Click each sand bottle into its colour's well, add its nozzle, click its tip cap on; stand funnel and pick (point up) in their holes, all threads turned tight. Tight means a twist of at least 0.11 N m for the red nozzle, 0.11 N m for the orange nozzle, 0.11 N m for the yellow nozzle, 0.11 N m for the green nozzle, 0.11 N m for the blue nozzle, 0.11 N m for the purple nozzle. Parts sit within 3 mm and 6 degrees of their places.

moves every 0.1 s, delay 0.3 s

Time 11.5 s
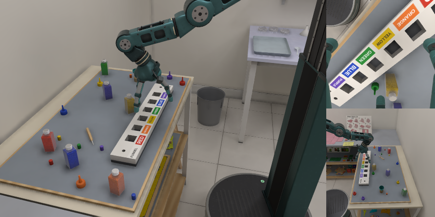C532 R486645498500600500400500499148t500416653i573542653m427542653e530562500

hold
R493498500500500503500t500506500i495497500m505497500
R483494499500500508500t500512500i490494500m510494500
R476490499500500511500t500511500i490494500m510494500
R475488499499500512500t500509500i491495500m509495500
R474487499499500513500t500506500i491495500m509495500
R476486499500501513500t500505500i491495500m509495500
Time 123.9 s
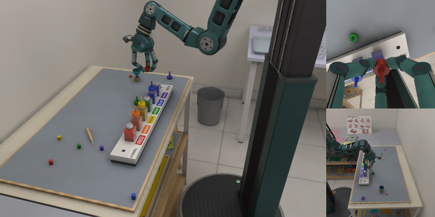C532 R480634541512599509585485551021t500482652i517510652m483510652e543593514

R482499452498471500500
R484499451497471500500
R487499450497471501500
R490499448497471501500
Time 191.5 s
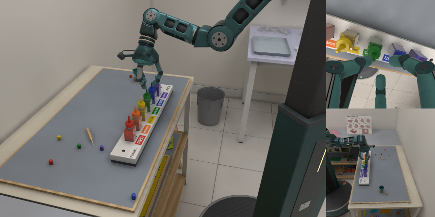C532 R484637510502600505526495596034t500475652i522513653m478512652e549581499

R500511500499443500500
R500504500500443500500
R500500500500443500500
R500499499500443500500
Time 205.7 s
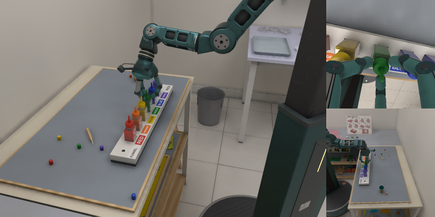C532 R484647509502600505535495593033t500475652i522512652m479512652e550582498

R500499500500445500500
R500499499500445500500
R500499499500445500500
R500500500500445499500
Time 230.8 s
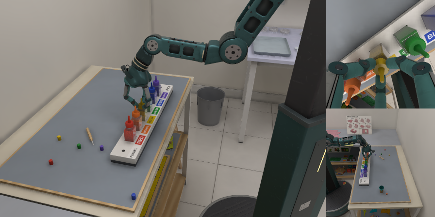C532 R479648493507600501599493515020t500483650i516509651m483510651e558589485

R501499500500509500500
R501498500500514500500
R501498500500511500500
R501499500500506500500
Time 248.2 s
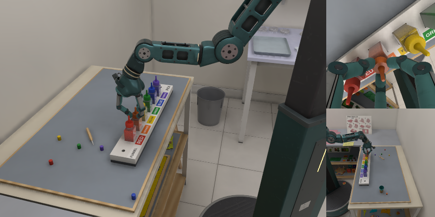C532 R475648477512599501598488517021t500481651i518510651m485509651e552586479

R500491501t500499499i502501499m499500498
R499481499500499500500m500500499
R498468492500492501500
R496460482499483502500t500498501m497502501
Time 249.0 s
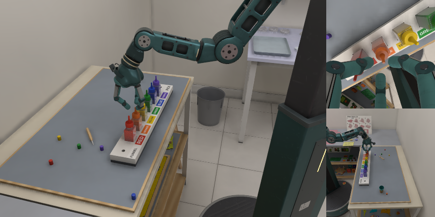C532 R474633473508600502595491531029t500477651i520512651m481511651e551585478

R498493490498491502500i501500500
R499497497
hold
hold
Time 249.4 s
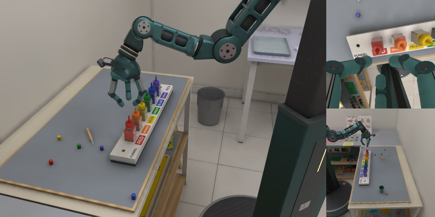C532 R471625461500600500579500561033t500474653i522512652m479512652e549584476

R501501500
R501505500e501506500
R500513500e501514500
R500520500e500521500
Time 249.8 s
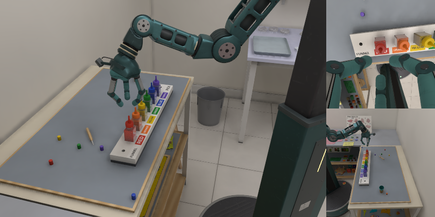C532 R471625461500600500579500562034t500474653i522513652m478513652e549584476

R500520500e500521500
R500514500e501515500
hold
hold
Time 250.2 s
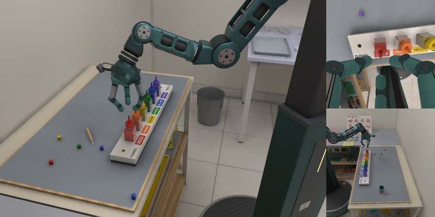C532 R471632461500600500579500562034t500474653i522513652m478513652e549591476

hold
hold
R499507500504484497500
R499515499507466494500
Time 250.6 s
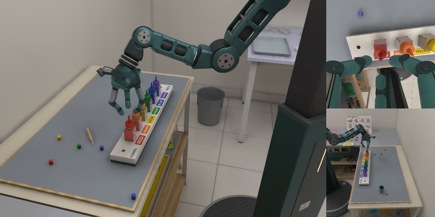C532 R471633461500600500579500562034t500474653i522513652m478513652e549592476

R498522499508453494500
R499526499506446496500
R500525499503443499500
R501519500500442500500
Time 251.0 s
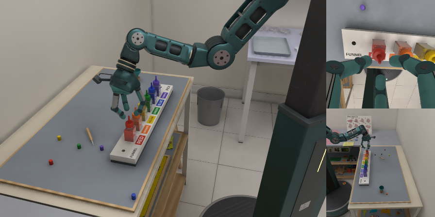C532 R471638461505599509548490587034t500474653i522513652m478513652e542588476

R501510501500442500500
R501503500500442500500
R500500500500442500500
R500500500499442500500
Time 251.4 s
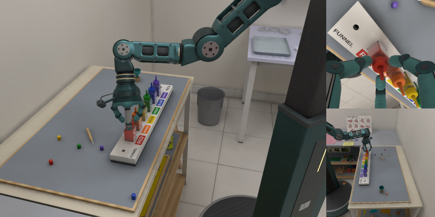C532 R471646461496599513469487594034t500474653i522513652m478513652e534580475

R500499500499442500500
R501500501500442500500
R501499501500442500500
R500499500500442500500
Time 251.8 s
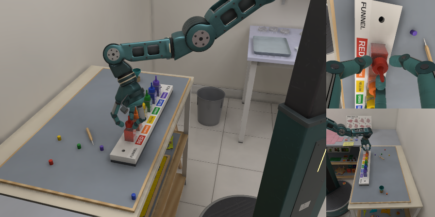C532 R471646461487599504406487532034t500474653i522513652m478513652e526571472

R500499500500442500500
R499500500501442500500
R500501500501442500500
R500500500501442500500
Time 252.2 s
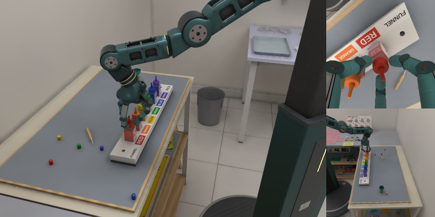C532 R471646461488599494409486462034t500474653i522513652m478513652e525568468

R500500501500442500500
R500500500500442500500
R500500500500442500500
R500500500501442500500
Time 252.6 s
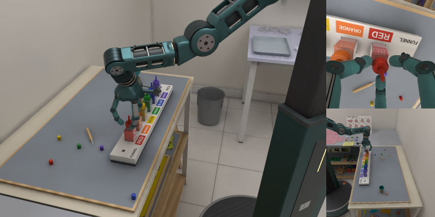C532 R471646461495599487466487407034t500474653i522513652m478513652e531576466

R500500500501443500500
R500501499500442500500
R500500500500442500500
R500500500500444501500
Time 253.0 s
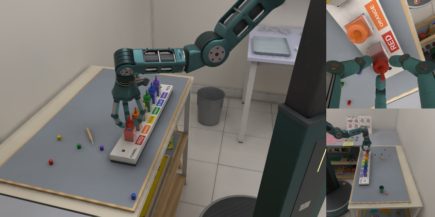C532 R471646461506599489545487412034t500474653i522513652m478513652e540584467

R500500500500450501500
R500500500500458500500
R500500501500474500500
hold
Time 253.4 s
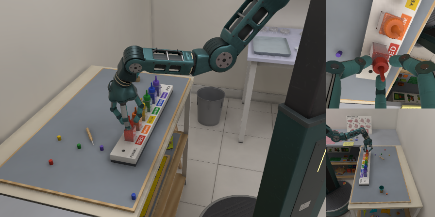C532 R471646461512599496595487470034t500474653i522513652m478513652e546589470

hold
hold
Rt500505500i496498500m504498500
R501500500500501500500
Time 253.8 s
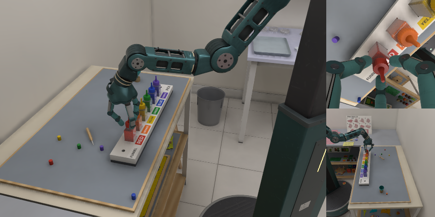C532 R471646461513599499599487492034t500474653i522513652m478513652e546590471

Ri496498500
R500500500500503500500t500509496i489493495m511494495
R500500500500516500500t500516492i481489489m520489489
R500500500500531500500t500512494i486492492m515491492
R501499500500545500500t500510495i488493493m513492493
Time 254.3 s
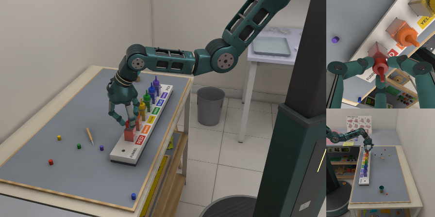C532 R471646461513599499599487490025t500479652i518510652m482511652e546590471

R501499500500553500500t500512495i487492493m514492492
R501500500500557500500i486492493m515491492
R501499500500558500500t500516493i482490490m519489489
R501499500500558500500t500518491i480488488m521488487
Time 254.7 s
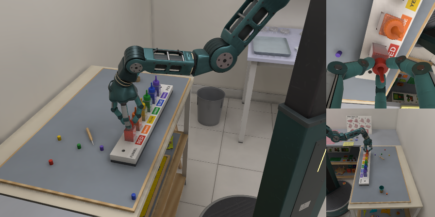C532 R471647461510599492578487438023t500480652i516510651m483510652e544588469

R501500500500558500500
R501499500500557500500t500517492i481489489m520488488
R500499500500558500500t500516492i482489489
R500499499500558499500
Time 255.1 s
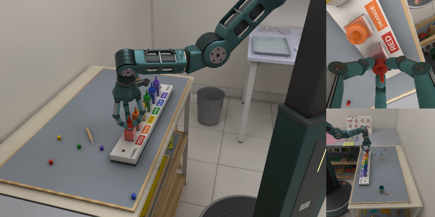C532 R471647461501599487508487401022t500480652i516509651m483510651e537581466

R500499499500558500500
R500499500500558500500
R500499500499558500500
R500499500499557500500
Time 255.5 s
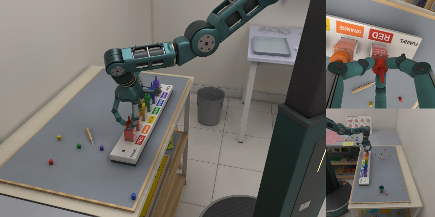C532 R471647461491599491433487427022t500480652i516509651m483510651e528572466

R500499499500557500500
R500500499500558500500
R500500499500558500500
R500499500499558500500i482489490m519488489
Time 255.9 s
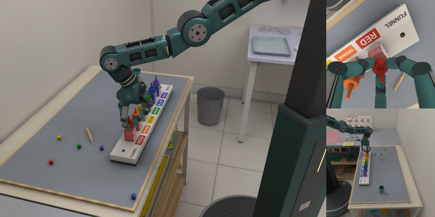C532 R471647461487599500401487499022t500480652i516509651m483510651e524567469

R500500500499558500500
R500500500500558500500
R500500500500558500500
R500500500500558501500i483489490m518488489
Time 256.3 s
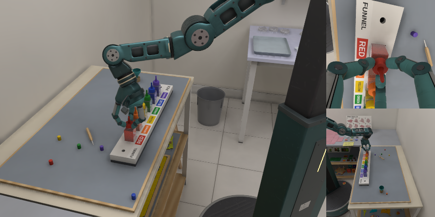C532 R471647461492599510440487579022t500480652i516509651m483510651e529575474

R500500500500557501500t500515493i483490490m518488489
R500500500500558500500m518488489
R500500500500558500500m518488490
R500500500500558500500m517488490
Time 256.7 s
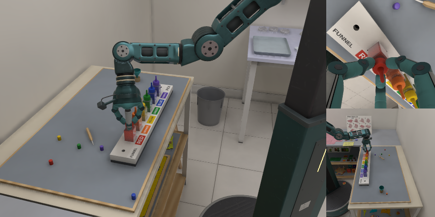C532 R471647461501599513507487599022t500480652i516509651m483510651e538584475

R500500501500556500500i484490490m517488490
R500500501500551500500i484490491m517489490
R500499500500542501500i484490491m517489490
R500499500500525501500t500512495i487491493m515490492
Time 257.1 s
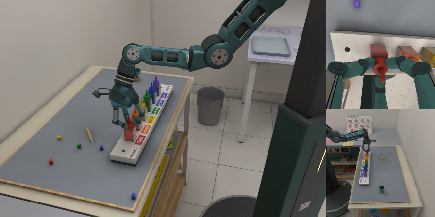C532 R471647461511599508577487563022t500480652i516509651m483510651e544589474

Rt500510496i490493495m512492494
Ri490493495m511492494
Rt500510496i490493495m511492494
Rt500509496i491494495m510492494
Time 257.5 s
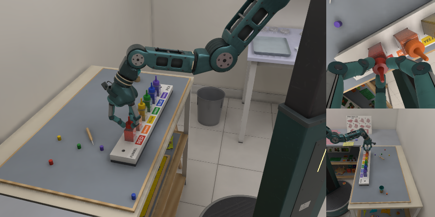C532 R471647461512599503595488528023t500480652i517510651m483510652e546590473

Ri491494495m510492495
R500500500500501500500t500504498i495497498m505496498
Rt500501500i499500500m501500500
Rt500499500i501500500m499500500
Rt500498500i501501500m499501500
R500500499500492499500i502501499m498501499
R501500499500477499500t500497500i502501500
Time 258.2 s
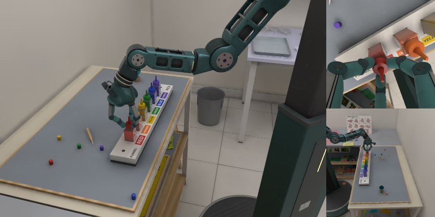C532 R471647461512599503595488528025t500479652i518510652m482511652e546590473

R501500500500461500500t500498500i502501500
R501500500500450500500
R500500500500444500500t500499500m499501501
R500500500500442500500i501501500
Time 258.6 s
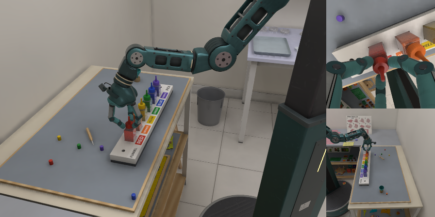C532 R471647461511599507583487554030t500476652i520512652m480512651e545589474

R500500500500442500500t500499500m498501501
R500500500499442500500
R500499500499442500500
R501499501500443500500
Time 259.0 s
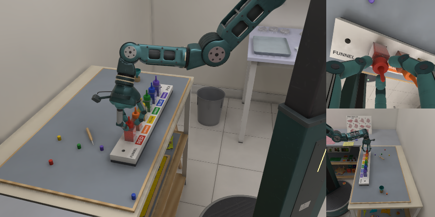C532 R471647461503599514518486597033t500475652i521512652m479512652e539585475

R501499500500442500500
R501500500500442500500
R500500500500443500500
R500500501500443499500
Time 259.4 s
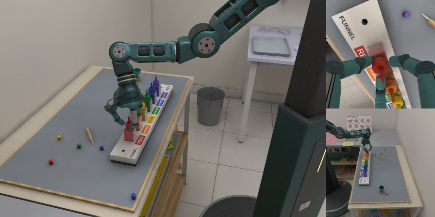C532 R471647461492599511441487579034t500475652i522512652m478513652e531577474

R500499500500442499500
R501499500500442500500
R501500500500442500500
R500500500500442500500
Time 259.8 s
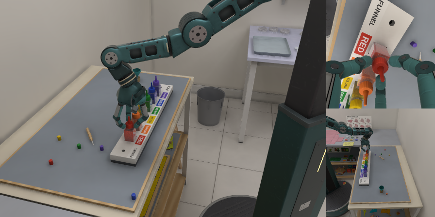C532 R471647461487599500401487501034t500475652i522512652m478513652e523567470

R499499501500442500500
R500500501501442500500
R500500500501442500500
R500500500500442500500
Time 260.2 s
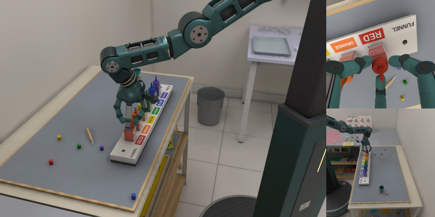C532 R471647461490599491425487435034t500475652i522512652m478513652e526570467

R500500500500443500500
R500501500500443500500
R500500500500442500500
R500500500500442500500
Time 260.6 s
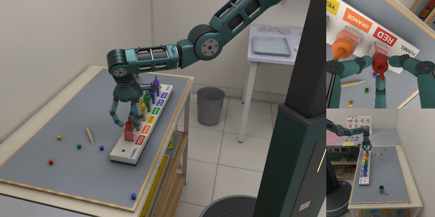C532 R471647461500599487496487401034t500475652i522512652m478513652e534579466

R500500500500442501500
R500500499500443501500
R500500500500447501500
R500500500500452500500
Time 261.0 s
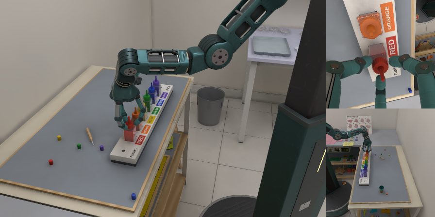C532 R471647461510599491571487431034t500475652i522512652m478513652e542587468

R500500500500466500500
R500500501500484500500
R500500501500496500500
hold
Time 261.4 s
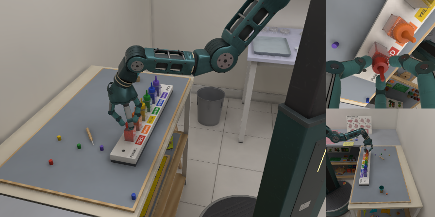C532 R471647461513599499598487488034t500475652i522512652m478513652e546590471

hold
Rt500505500i497498500m504498500
hold
R501500500500501500500t500505500i497498500m504497500
R500500500500503500500t500501500i499500500m501499500
R500501500500515500500t500510495i488493494m513493493
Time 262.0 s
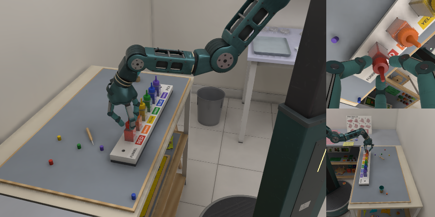C532 R471647461513599499599487492028t500478652i520511652m480511653e546590471

R501500500500530500500t500519490i477487486m524486485
R501500501500544500500t500521489i475486484m525485483
R501500501500552500500t500522488i474485483m527485482
R501499501500556500500t500526485i471483479m530482478
